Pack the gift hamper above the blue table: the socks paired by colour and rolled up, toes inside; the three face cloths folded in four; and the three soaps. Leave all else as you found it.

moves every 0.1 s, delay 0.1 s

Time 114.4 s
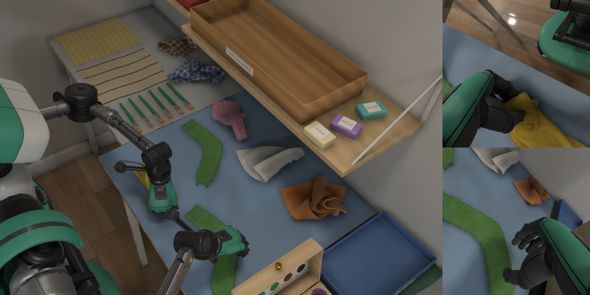C549 R506751377500600500575500566043t515518624i521575625m504576625r487576622l473578609e453692283 L458764426494590544488456589006t516462623i521441625m504441625r487445622l472443609e398714482

L499488504486498498500
L499489505485497498500
L499490505485497498500
L499492504485497498500
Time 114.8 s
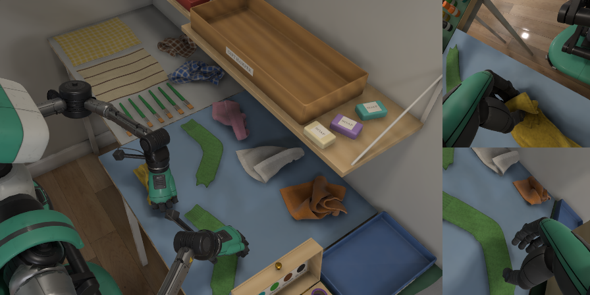C549 R506751377500600500575500566043t515518624i521575625m504576625r487576622l473578609e453692283 L457760427496597526484474595006t516462623i521441625m504441625r487445622l472443609e391717487

L499493504485497497500
L499494505485497497500
L498495505486497498500
L499497504488497498500
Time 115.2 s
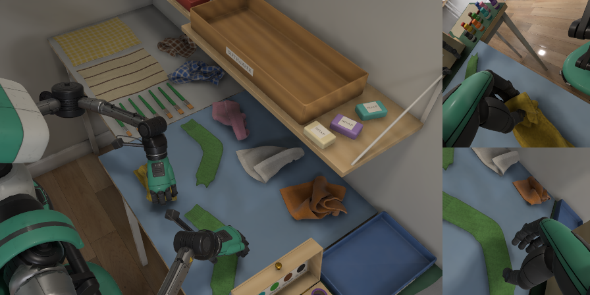C549 R506751377500600500575500566043t515518624i521575625m504576625r487576622l473578609e453692283 L457758428499600507480493598005t516461623i521441625m504441625r487445622l472443609e385720490

L499499503491498498500
hold
L500499500499499500500
hold
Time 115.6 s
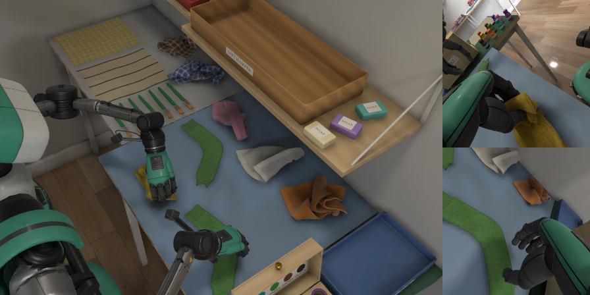C549 R506751377500600500575500566043t515518624i521575625m504576625r487576622l473578609e453692283 L457757429502600494477507597005t516461623i521441625m504441625r487445622l472443609e380724492

L500500500
hold
hold
L499500502497500499500
L499500504493498498500
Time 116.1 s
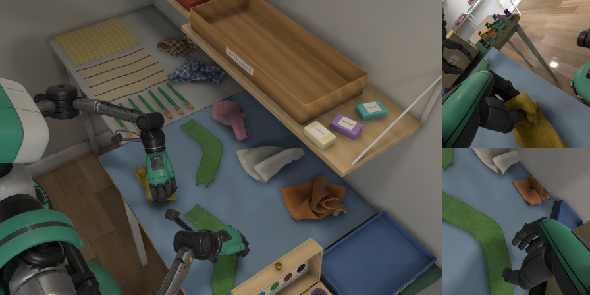C549 R506751377500600500575500566043t515518624i521575625m504576625r487576622l473578609e453692283 L457757429502600493476507597005t516461623i521441625m504441625r487445622l472443609e379724492

L498500506490497497500
L497500508487496496500
L497501508486496496500
L497502508485496496500
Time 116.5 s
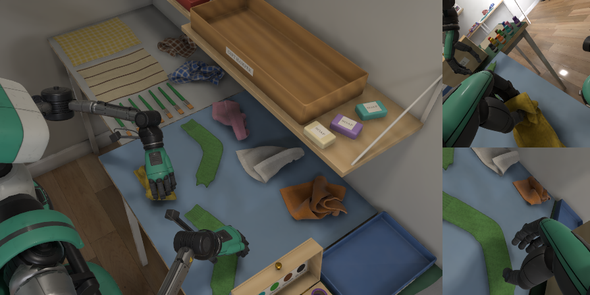C549 R506751377500600500575500566043t515518624i521575625m504576625r487576622l473578609e453692283 L456757431507597478473523593005t516461623i521441625m504441625r487445622l472443609e371729493

L498502508485496496500
L498503508485495496500
L498503507486495496500
L497503508486496495500e481511498
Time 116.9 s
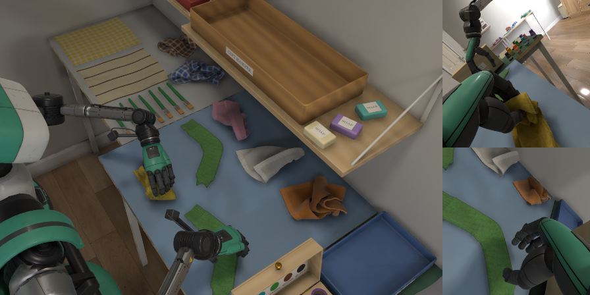C549 R506751377500600500575500566043t515518624i521575625m504576625r487576622l473578609e453692283 L456758434514591461470542586005t516461623i521441625m504441625r487445622l472443609e364734493

L497504507486496494500
L497507507486495494500i499506498
L497508507486495495500
L497508506487495495500
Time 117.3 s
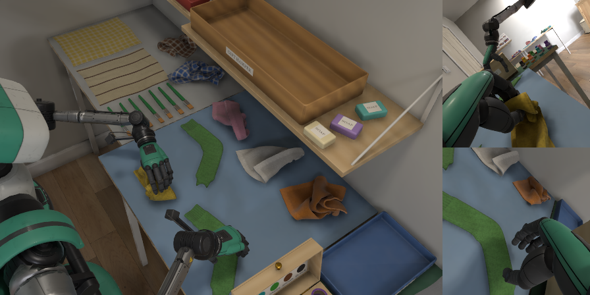C549 R506751377500600500575500566043t515518624i521575625m504576625r487576622l473578609e453692283 L455760437526578443469563571005t515461623i521441625m504441625r487445622l472443609e354741490

L498507505489496495500
L499505503492497496500
L500503502
hold
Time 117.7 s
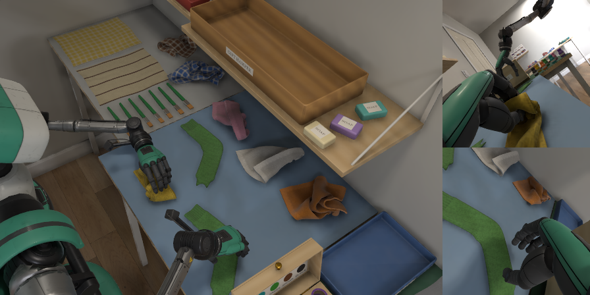C549 R506751377500600500575500566043t515518624i521575625m504576625r487576622l473578609e453692283 L454762438534567434469574560005t515461623i521441625m504441625r487445622l472443609e351746487

hold
hold
L499500500503500502500t501493498
L499500500506500503500t500499500i500502500m501500500r500497500l500496500
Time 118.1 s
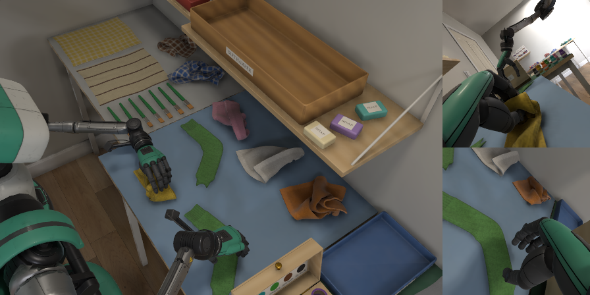C549 R506751377500600500575500566043t515518624i521575625m504576625r487576622l473578609e453692283 L454762438533568435469573561005t515461623i521441625m504441625r487445622l472443609e351745487

L499499501509500504500t500506501i500497500m500497500r500492500l500492500
L499499501511500505500t500507501m500497500
L499498501513500506500t500510501i500494500m500494500r500492500l500493500
L500498501513500507500t500506501i500497500m500497500r500497500l500497500
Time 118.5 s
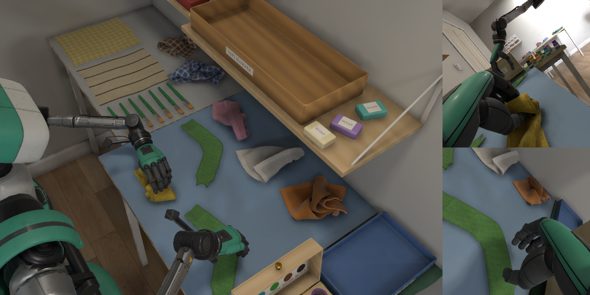C549 R506751377500600500575500566043t515518624i521575625m504576625r487576622l473578609e453692283 L454763439529578444465563569014t515467624i521438625m504438625r487438622l472436609e351742490

L500498501513500507500t500505500i500496500m500496500r500496500l500496500e508482512
L499499501512500506500t500502500i500498500
L499500502512500506500t500503500i500497500m500497500r500496500l500496500
L499500502512500506500m500498500
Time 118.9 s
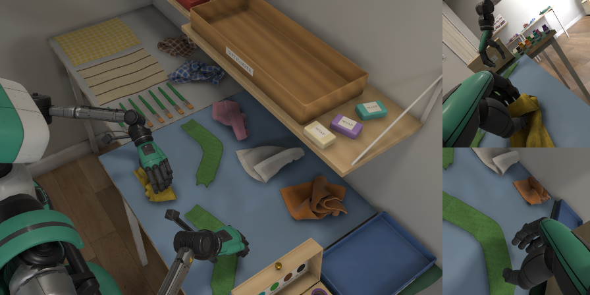C549 R506751377500600500575500566043t515518624i521575625m504576625r487576622l473578609e453692283 L453763440519590462459543580026t515473624i521433625m504433625r487433622l472431609e355734495

L499499502512500505500t500504500i500497500m500497500r500496500l500496500
L499499501511500505500t500502500r500498500
L498500501510500505500t500504500i500496500m500496500r500496500l500496500
L499500502509500505500t500502500i500498500m500498500r500498500l500498500
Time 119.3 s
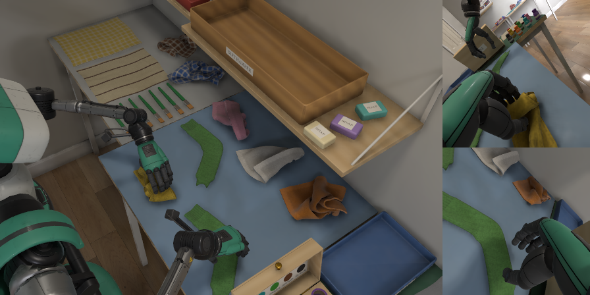C549 R506751377500600500575500566043t515518624i521575625m504576625r487576622l473578609e453692283 L453763442512597477456526586033t515477624i521429625m504429625r487429622l472426609e359729497

L499500502510501505500t500503500i500497500m500497500r500497500l500497500
L500499501510500505500
L500498500512500506500t500502500i500498500m500498500r500498500l500498500
L500497498513500506500t500502500
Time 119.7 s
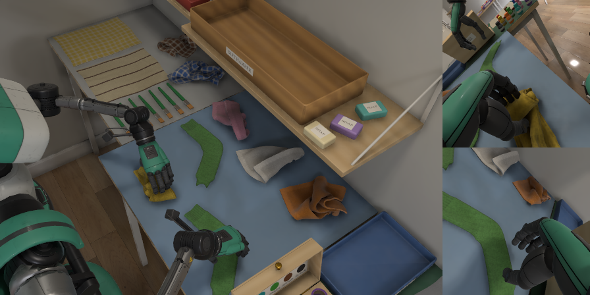C549 R506751377500600500575500566043t515518624i521575625m504576625r487576622l473578609e453692283 L452763443504600492455509589038t515480624i521426625m504426625r487426622l472424609e364726497

L501497497514500507500i500499500e522485499
L501497497515500508500
L502496497516500508500
L501497497515501507500
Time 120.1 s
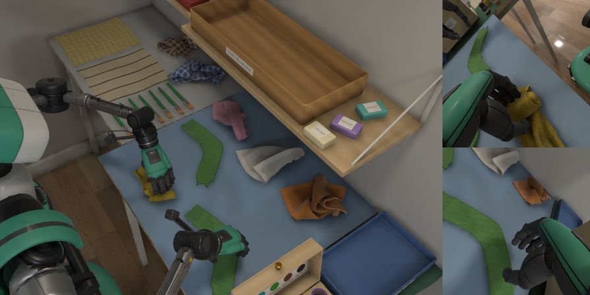C549 R506751377500600500575500566043t515518624i521575625m504576625r487576622l473578609e453692283 L452762442493599513455485588040t515481624i521426625m504426625r487425622l472423609e374720496

L501498498510500504500
hold
hold
hold
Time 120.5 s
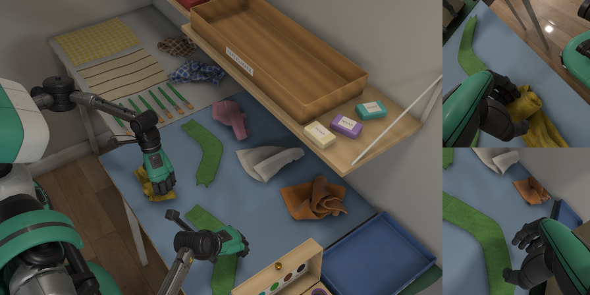C549 R506751377500600500575500566043t515518624i521575625m504576625r487576622l473578609e453692283 L452761442489597522456475586040t515481624i521426625m504425625r487425622l472423609e378718495

L499501502493500497500
L498502503487500494500
L497504504484500493500
L498504504485500493500t500498500i500502500m500502500r500502500l500502500
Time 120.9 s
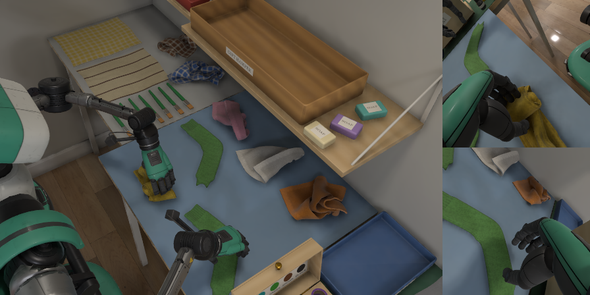C549 R506751377500600500575500566043t515518624i521575625m504576625r487576622l473578609e453692283 L452762442496600507455491589040t515481624i521426625m504426625r487425622l472423609e371722497

L499503502487500494500t501496500m500501500r500506500l500506500
L500501500491500495500t500498500m500502500r500502500l500502500
L500501499495500497500t500499500m500501500r500504500l500504500
Lt500495499i500503500m500502500r500504500l500503500
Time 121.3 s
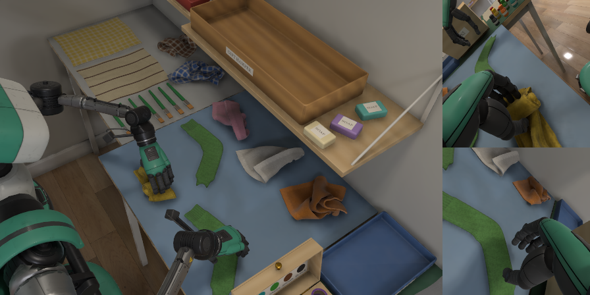C549 R506751377500600500575500566043t515518624i521575625m504576625r487576622l473578609e453692283 L452763442503600494455507589036t515478624i521427625m504427625r487429622l472427609e365725497

L500500499499500500500l500504500
L500500500499500499500t500495499m500502499
L500500500498500499500t500497500i500502500m500502500r500502500l500502500
Lt500497500m500502500l500502500
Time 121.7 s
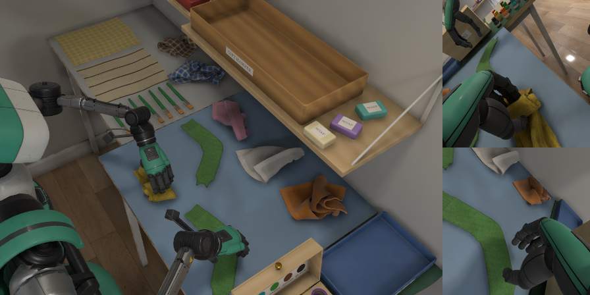C549 R506751377500600500575500566043t515518624i521575625m504576625r487576622l473578609e453692283 L452763442504600492455509589029t515473623i521430625m504429625r487433622l472431609e364725497

L500499499499500499500i500502500
L501499499499500499500t500497500i500503500m500502500r500502500l500502500
Lm500502500l500502500
L500500500t500498500m500503500r500502500l500502500
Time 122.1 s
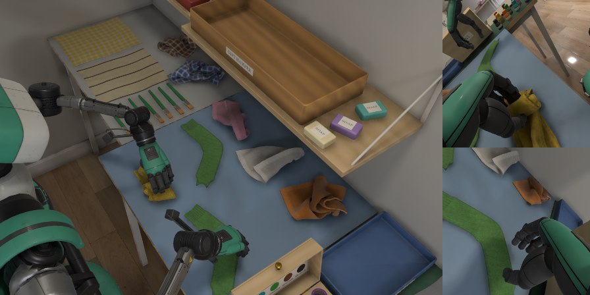C549 R506751377500600500575500566043t515518624i521575625m504576625r487576622l473578609e453692283 L453763442505599490455511589022t515470624i521433625m504432625r487436622l472434609e364726497

Lt500498500i500502500m500503500r500503500l500503500
Lt500498500i500502500
Lt500497500i500503500m500502500r500502500l500502500
Li500503499m500502499r500502500l500502500
Lt500497499m500503499r500502500
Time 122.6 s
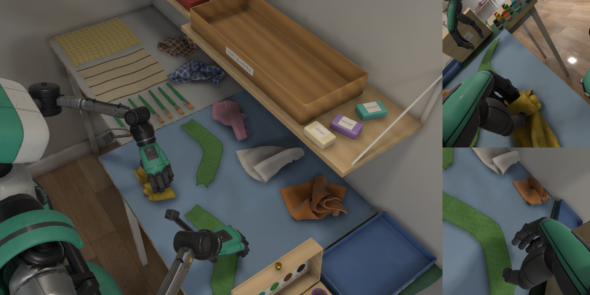C549 R506751377500600500575500566043t515518624i521575625m504576625r487576622l473578609e453692283 L452763442505599490455511589015t515467624i521437625m504435625r487439622l472438609e364726497

Li500502500r500502500l500502500
Lm500502500
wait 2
Lt500499500i500502499r500501500
Ll500501500
L500499500499500500500
L500498499498499499500
L501497498496498498500t500498500
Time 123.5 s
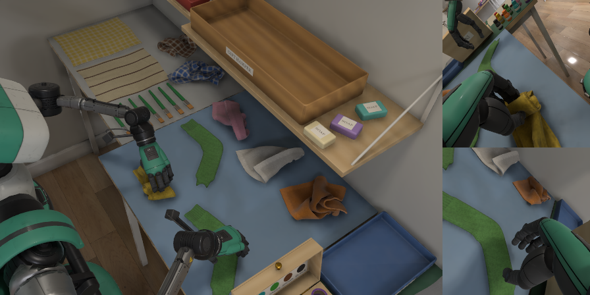C549 R506751377500600500575500566043t515518624i521575625m504576625r487576622l473578609e453692283 L453763442505599489455512588012t515465623i521439625m504437625r487442622l472440609e363726497

L501495498494498497500
L501495497492497496500m500501500
L502496497490496495500t500499500r500501500
L502498497490496494500t500501500
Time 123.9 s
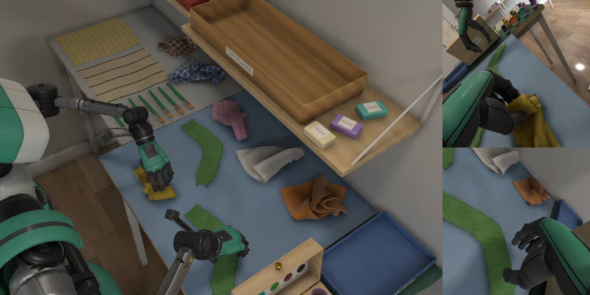C549 R506751377500600500575500566043t515518624i521575625m504576625r487576622l473578609e453692283 L453761441510598482453520586012t515465623i521439625m504438625r487442622l472440609e361728497

L502498497489497493500l501501500
L501499496489497493500t500501500i500500501e487508498
L502500497489497493500
L502500497489497494500t500501500
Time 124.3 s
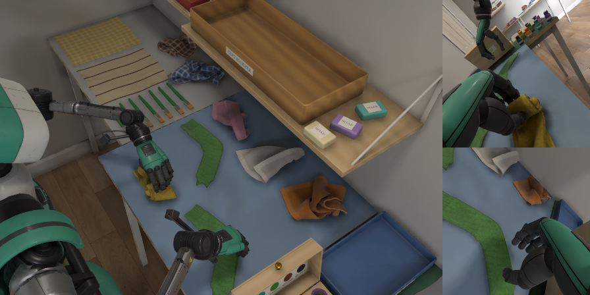C549 R506751377500600500575500566043t515518624i521575625m504576625r487576622l473578609e453692283 L455760439521592466451540578013t515466624i521438625m504438625r487442622l473441609e354732496

L502500496489497494500
L502501496490497493500r500501500
L502502497490496492500
L501503497490496493500
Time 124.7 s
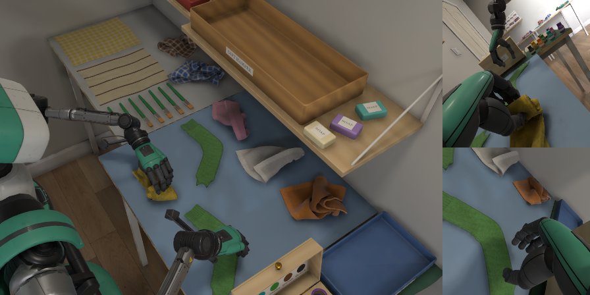C549 R506751377500600500575500566043t515518624i521575625m504576625r487576622l473578609e453692283 L456760437532583454453556568014t515468624i521438626m504438625r487443622l473441609e349738493

L501504496490497493500
L501505496490497493500
L501505497491497494500
L501503498494498496500
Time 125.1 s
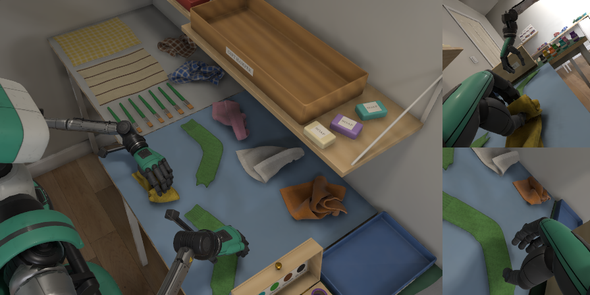C549 R506751377500600500575500566043t515518624i521575625m504576625r487576622l473578609e453692283 L457762435542572445456570557014t515468624i521438626m504438625r487443622l473441609e345745487

L501502499497499498500
hold
hold
L500499500
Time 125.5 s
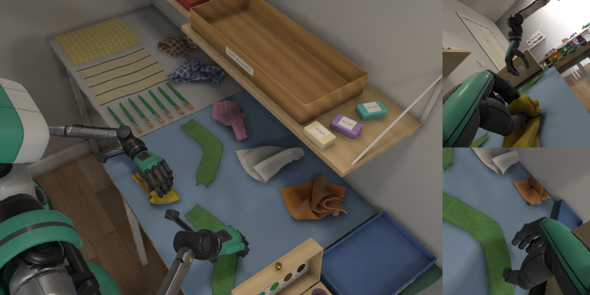C549 R506751377500600500575500566043t515518624i521575625m504576625r487576622l473578609e453692283 L457763435545568442457573553014t515468624i521438626m504438625r487443622l473441609e345747486

hold
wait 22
L499499500504500503500t500500501i500499500r500499500
L499498500509501506500t500502501i500498500m500499501r500496500l499497500
L499497501512501508500t500504501i500496500m500496501r500492500l500492500e508476519
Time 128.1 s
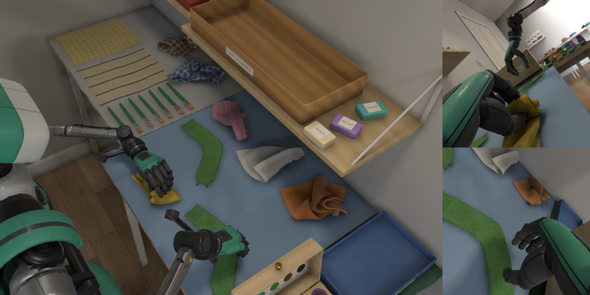C549 R506751377500600500575500566043t515518624i521575625m504576625r487576622l473578609e453692283 L457762435543572445455570556015t515468624i521438626m504438625r487443622l473441609e346744488

L498498502513500509500t500503500i500498500m500498500
L498498503512500509500t500506500i500495500m500495500r500492500l500491500
L498499502511500509500t500501500i500499500m500499500r500497500l500497500
L498499502511500508500t500505500i500495500m500495500r500494500l500495500
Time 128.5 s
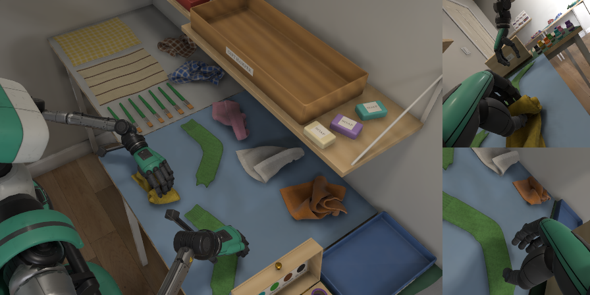C549 R506751377500600500575500566043t515518624i521575625m504576625r487576622l473578609e453692283 L456762436532585458448553567025t515473625i521433626m504434625r487433622l473431609e350735495

L498498501511500508500t500501500i500499500m500498500r500499500l500499500
L499498502511500509500t500506500i500495500m500495500r500495500l500495500
L499497501512500510500m500496500
L500497500513500510500
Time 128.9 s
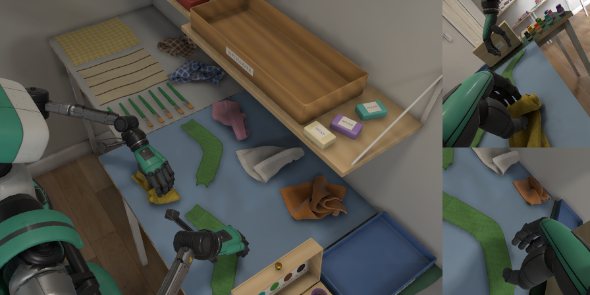C549 R506751377500600500575500566043t515518624i521575625m504576625r487576622l473578609e453692283 L455762437521594473442534574033t515477625i521429626m504429625r487429622l473427609e356729498

L501496499513500509500
L501496498513500509500
L501496498513500510500e526485500
L502496498513500510500e527484498
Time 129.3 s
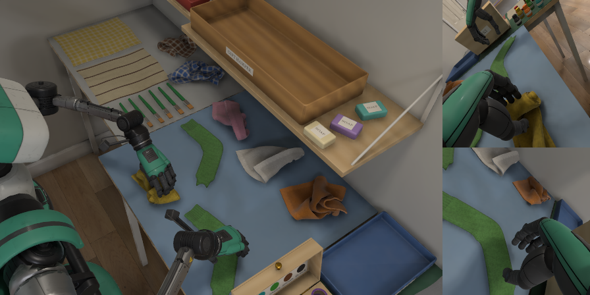C549 R506751377500600500575500566043t515518624i521575625m504576625r487576622l473578609e453692283 L455761437507599491439511578037t515479625i521427626m504427625r487427622l473425609e365723498

L502496498513500510500t500499500i500501500m500501500
L502496498513500509500
L502497497513500509500r500501500l500501500
L503497497513500510500
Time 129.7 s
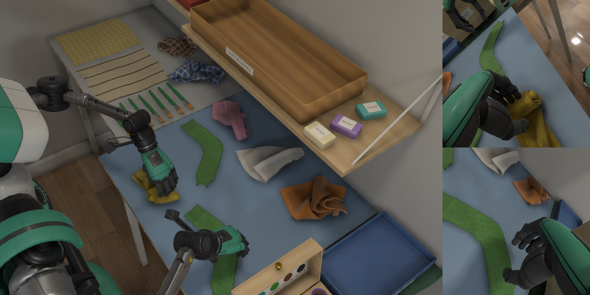C549 R506751377500600500575500566043t515518624i521575625m504576625r487576622l473578609e453692283 L455760437494600508439490578036t515479625i521428626m504428625r487427622l473425609e374719497

L502497497512500509500
L501498498508500506500
L500499499
hold
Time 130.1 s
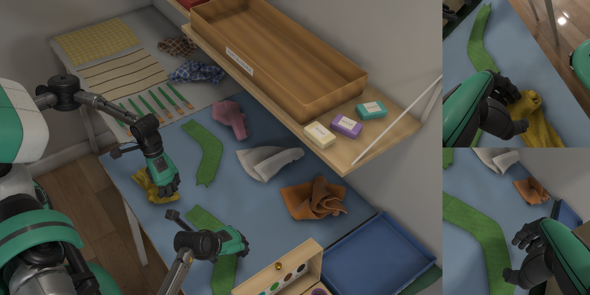C549 R506751377500600500575500566043t515518624i521575625m504576625r487576622l473578609e453692283 L455759437482596523441470575035t515478625i521428626m504428625r487428622l473426609e384715493

hold
hold
hold
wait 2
L501500499502500501500t500499500i500501500r500502500l500502500
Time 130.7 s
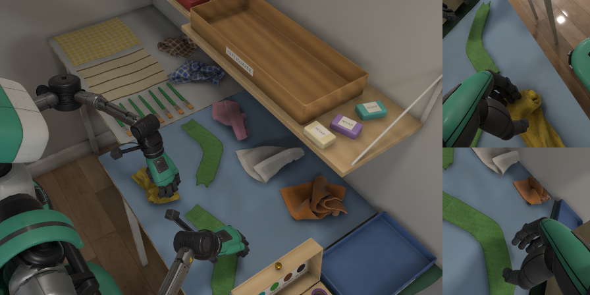C549 R506751377500600500575500566043t515518624i521575625m504576625r487576622l473578609e453692283 L455758437482595524441470575035t515478625i521428626m504428625r487428622l473426609e384715493

L502500498504500503500t501494499i500504499m500501500r500506500l500506500
L503500496507500505500t500497500i500503500m500502500r500503500l500502500
L503500496508500506500t500498500i500502500m500501500r500505500l500504500
L503499496506500505500t500496499i500503499m500502499l500504500
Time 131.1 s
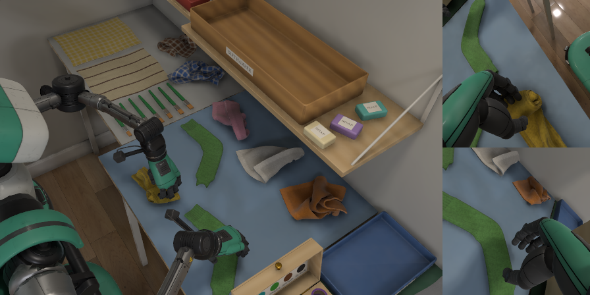C549 R506751377500600500575500566043t515518624i521575625m504576625r487576622l473578609e453692283 L456759436477592530443462573029t515475624i521431625m504430625r487432622l472430609e388713491

L502500497504500503500t500496500i500505500m500505500r500504500l500505500
L502501498501500500500t500496500
L501501499497500498500i500503501m500504501r500503500l500503500
L500501500493500495500t500497500i500503500m500505500
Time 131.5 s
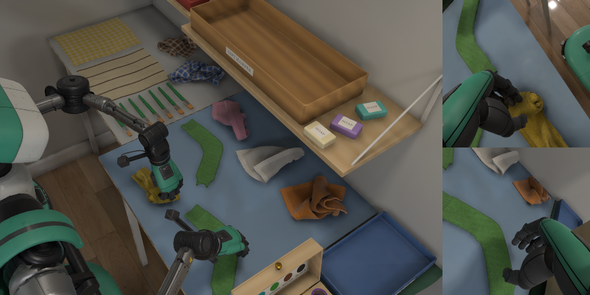C549 R506751377500600500575500566043t515518624i521575625m504576625r487576622l473578609e453692283 L457759435474591533444458571020t515470624i521436626m504435625r487437622l472435609e392712488

L499500501491500493500m500501499r500504500l500504500
L498501501489500491500t500495499i500504499m500501499r500504500l500504500
L498500502487500490500t500495499i500504499m500501500r500504500l500504500
L497501502486500490500e472511514
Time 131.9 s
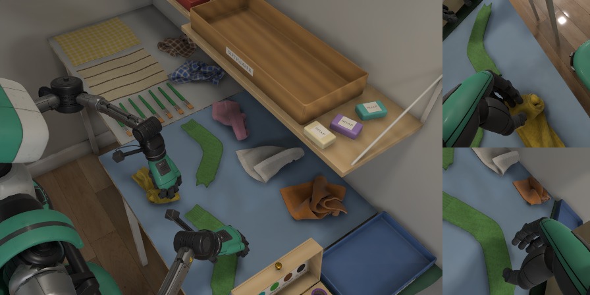C549 R506751377500600500575500566043t515518624i521575625m504576625r487576622l473578609e453692283 L457759435486597518440477576012t515466624i521440625m504437625r487442622l472440609e383717493

L497501502486500490500
L498501502487500490500t500498500i500501500m500501500r500501500l500501500
L498500502487500490500i500501500r500501500
L498500502487500490500i500502500m500501500r500502500l500501500
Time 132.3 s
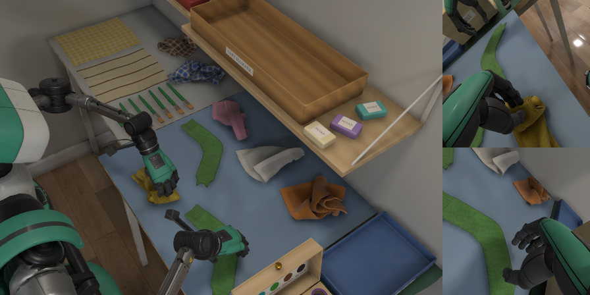C549 R506751377500600500575500566043t515518624i521575625m504576625r487576622l473578609e453692283 L457760435501600499438501579009t515464623i521442625m504438625r487443622l472442609e371722497

L498500501487500490500t500498500m500502500l500502500
L499500502487500490500t500499500
L499499502487500490500r500501500
L498500502487501491500t500501500i500499500r500499500l500499500
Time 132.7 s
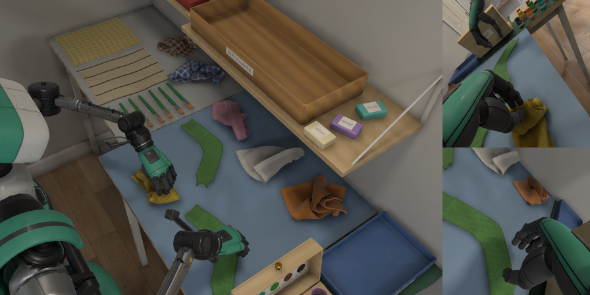C549 R506751377500600500575500566043t515518624i521575625m504576625r487576622l473578609e453692283 L457760435516597481440525576006t515463624i521443625m504440625r487445622l472443609e361727498

L498500501488500491500t500503500i500498500m500499500r500496500l500495500
L499500501492500494500t500504500i500496500r500494500l500493500
Lt500504501
hold
